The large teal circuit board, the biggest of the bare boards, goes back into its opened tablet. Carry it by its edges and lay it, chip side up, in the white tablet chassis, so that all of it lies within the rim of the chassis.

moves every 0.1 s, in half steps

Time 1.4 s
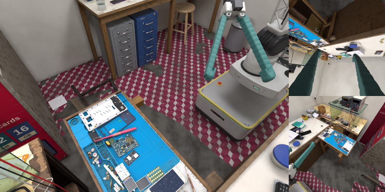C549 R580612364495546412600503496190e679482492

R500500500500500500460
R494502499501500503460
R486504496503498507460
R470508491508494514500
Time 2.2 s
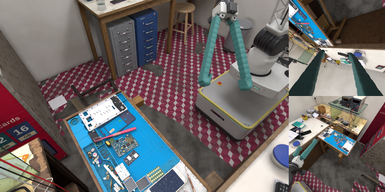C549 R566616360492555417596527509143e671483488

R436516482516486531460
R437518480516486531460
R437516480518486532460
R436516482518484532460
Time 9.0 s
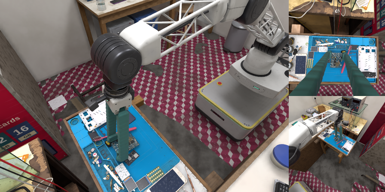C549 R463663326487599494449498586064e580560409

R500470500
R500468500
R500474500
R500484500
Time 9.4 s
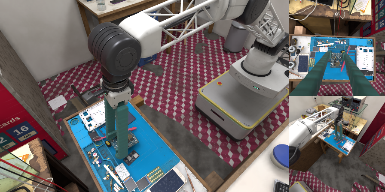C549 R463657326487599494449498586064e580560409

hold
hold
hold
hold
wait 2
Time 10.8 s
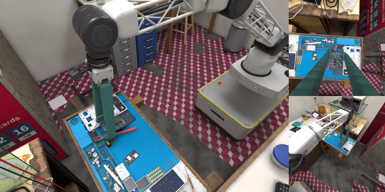C549 R448656348488599493446500584064e572560421

R446504584501498498500
R449512584503496499500
R454512572
R464514560502498501500
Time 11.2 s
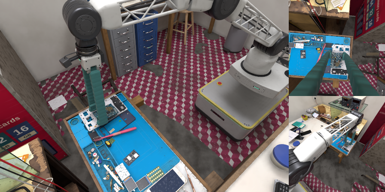C549 R438658364489599493445500583064e564565429

R475514541
R485510524
R495504509
R498500503
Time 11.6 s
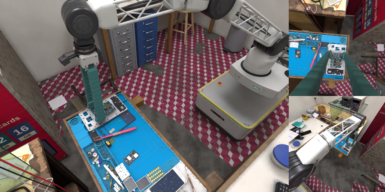C549 R435660368489599493444500583064e562565432

hold
hold
hold
R501506498498498499500
R501512498
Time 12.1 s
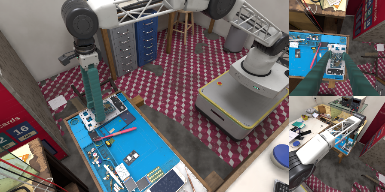C549 R435660368489599493444500583064e562565432

R500514500
R500510500
R500508500
R500506500500500500510
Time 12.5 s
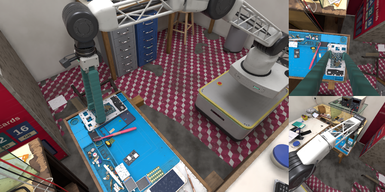C549 R435663368489599492444500583064e562566432

R501502498500500500506
hold
R500500500
hold
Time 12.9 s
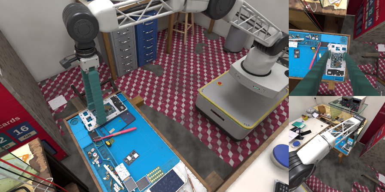C549 R435663368489599493444500583074e562566432

hold
hold
hold
R500494500
R502484501
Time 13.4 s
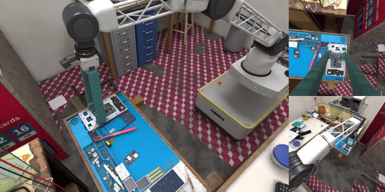C549 R435663368489599492444500583070e562566432

R502468501
R503456502
R509450505497500505500
R515444509494500510500
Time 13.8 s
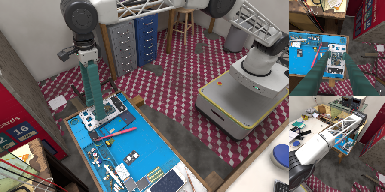C549 R436655368488599492444500583070e564562433

R519438514492500514530
R523448516492500514500
R527452517491500515500
R529452518491500515500
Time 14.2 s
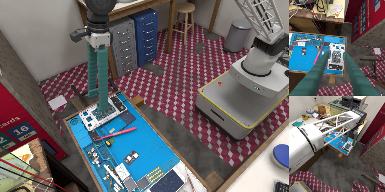C549 R440644371478597485443500582079e579539442

R530452520488500516500
R533450523488500516500
R530452520491500515500
R520468512494500510500
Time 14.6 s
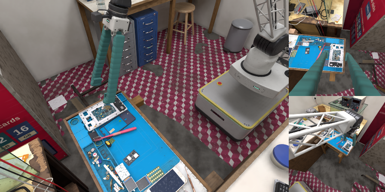C549 R447634376467592477444500583100e597519453

R512486507
hold
hold
R498500499
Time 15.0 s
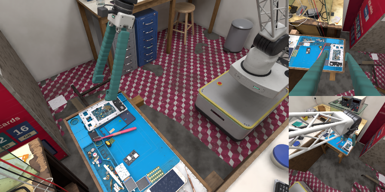C549 R448632377465591476444500583100e601516455

R500498500500500500500
hold
hold
hold
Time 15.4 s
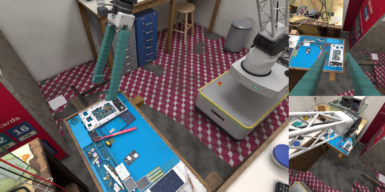C549 R448632377465591476444500583100e601516455

hold
hold
hold
hold
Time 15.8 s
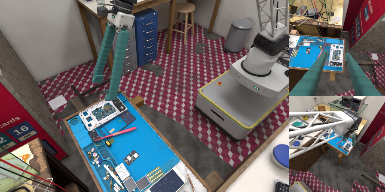C549 R448632377465591476444500583100e601516455

hold
hold
hold
hold
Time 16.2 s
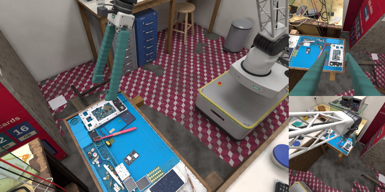C549 R448632377465591476444500583100e601516455

done
